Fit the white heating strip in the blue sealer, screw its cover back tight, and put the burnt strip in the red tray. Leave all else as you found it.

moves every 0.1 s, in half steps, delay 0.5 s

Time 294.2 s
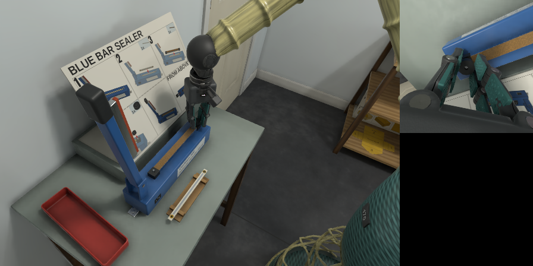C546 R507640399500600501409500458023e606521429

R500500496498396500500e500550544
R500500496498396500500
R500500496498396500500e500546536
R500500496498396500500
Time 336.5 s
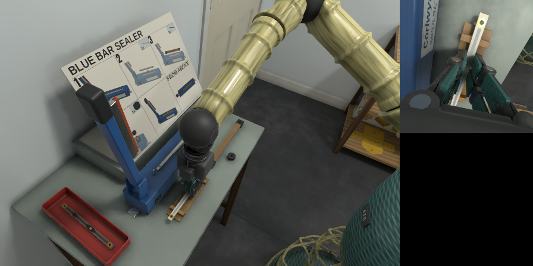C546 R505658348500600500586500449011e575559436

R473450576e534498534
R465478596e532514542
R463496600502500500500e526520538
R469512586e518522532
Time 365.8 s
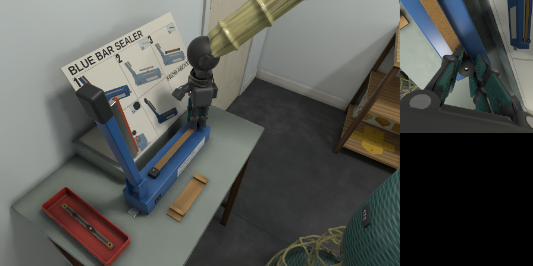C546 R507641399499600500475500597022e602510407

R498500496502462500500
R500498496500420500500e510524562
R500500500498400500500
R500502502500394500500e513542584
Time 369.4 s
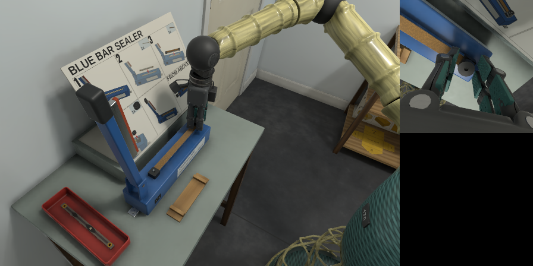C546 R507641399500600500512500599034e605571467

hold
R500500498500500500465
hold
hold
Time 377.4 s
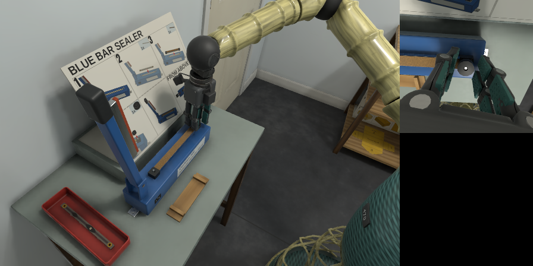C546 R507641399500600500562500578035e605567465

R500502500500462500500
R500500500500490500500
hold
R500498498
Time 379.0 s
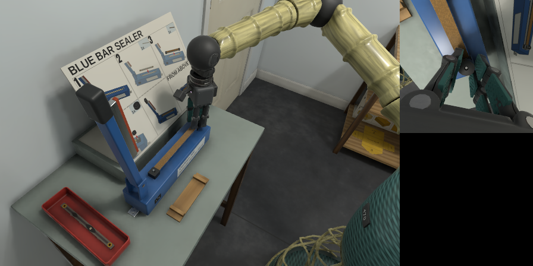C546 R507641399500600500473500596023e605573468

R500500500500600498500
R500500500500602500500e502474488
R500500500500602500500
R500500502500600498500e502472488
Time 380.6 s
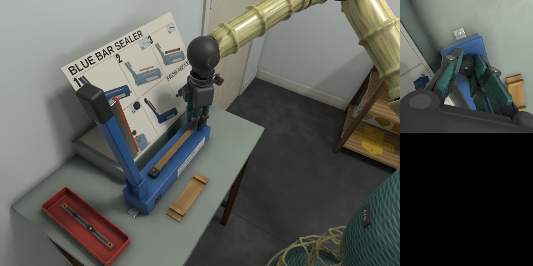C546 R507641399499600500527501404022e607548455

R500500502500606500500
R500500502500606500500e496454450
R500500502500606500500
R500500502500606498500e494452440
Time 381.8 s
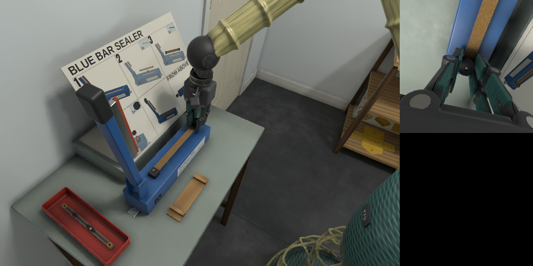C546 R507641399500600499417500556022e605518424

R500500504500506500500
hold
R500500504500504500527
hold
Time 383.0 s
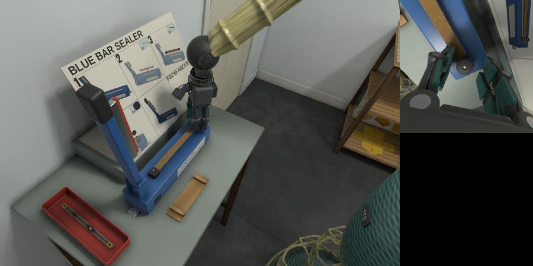C546 R507641399500600499475501597050e602510408

R532414482500444498500e568480531
R528432484500454498500e554490538
R516454488500468500500e538500542
R508478496500484500500e518504530
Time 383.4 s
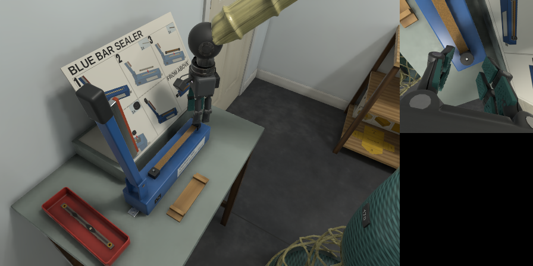C546 R508630398500600500467500595050e607503396

hold
hold
hold
hold
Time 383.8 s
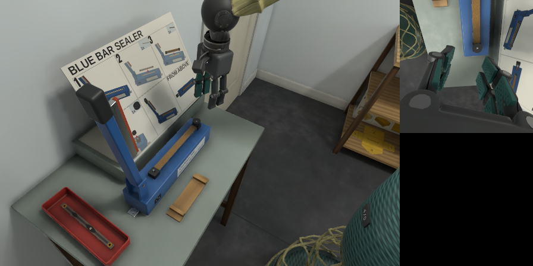C546 R515611395500600500435500576050e621498400

hold
hold
hold
R500500500
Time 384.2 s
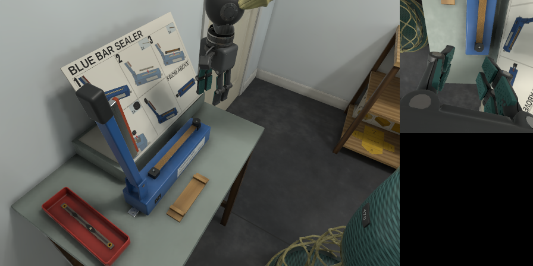C546 R516609394500600500430500571050e623498404

hold
hold
hold
hold
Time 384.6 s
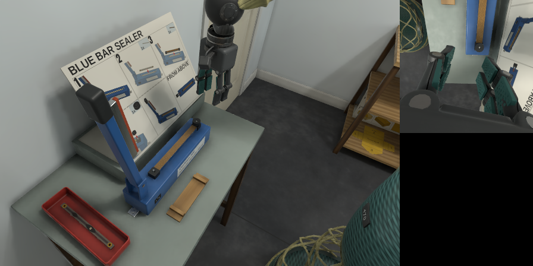C546 R516609394500600500430500571050e623498404

hold
hold
hold
hold
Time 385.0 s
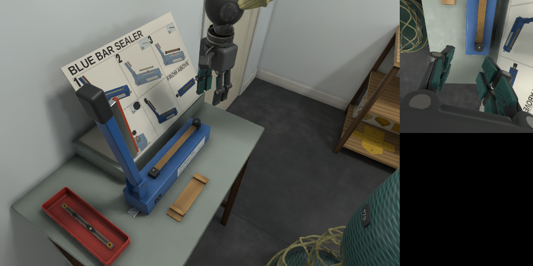C546 R516609394500600500430500571050e623498404

hold
hold
hold
hold
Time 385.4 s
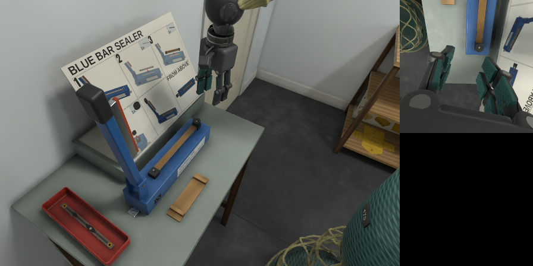C546 R516609394500600500430500571050e623498404

done
